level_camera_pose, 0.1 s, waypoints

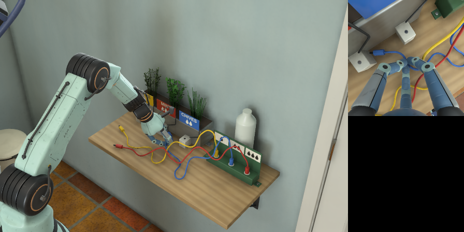R -35 1254 1446, 47 88 8, -19 19 -96, 0, tips 0 -5 147, 10 5 149, -7 4 148. Base. Camera 1290, 0 62 79, 100 0 0
R491814611547588508481519404000t500500500i500500500m500500500 B500500500

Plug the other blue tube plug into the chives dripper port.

R486811608547588507481518404000t500510495i481491489m515492491 B501500500
